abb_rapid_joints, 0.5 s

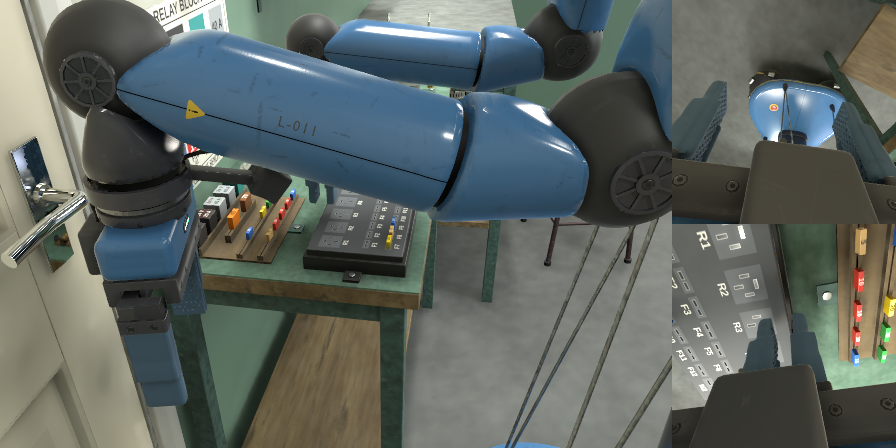R joints 7 0 98 0 -98 -82, 433 -258 889, 0 0 -100, 97 -26 0, 16. L joints -5 21 87 0 -109 5, 559 171 987, 0 0 -100, 0 -100 0, 94. Torso joints 805. Base. Camera 438 538 1303, -2 -86 -51, -100 5 -4
T_ROB_R: MoveAbsJ [6.9,-0.4,98.4,0.0,-97.9,-81.9], vmax, fine, tool0;
T_ROB_R: g_MoveTo 15.9;
T_ROB_L: MoveAbsJ [-5.3,21.5,87.1,0.0,-108.6,5.3], vmax, fine, tool0;
T_ROB_L: g_MoveTo 94.0;
Set_torso [805.0];
Set_base [0.0,0.0,0.0];

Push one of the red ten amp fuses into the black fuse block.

T_ROB_R: MoveAbsJ [10.4,11.3,78.4,0.0,-89.5,-85.4], vmax, fine, tool0;
T_ROB_L: MoveAbsJ [-5.3,21.4,87.3,0.0,-108.7,5.3], vmax, fine, tool0;
Set_base [-0.1,0.1,0.0];
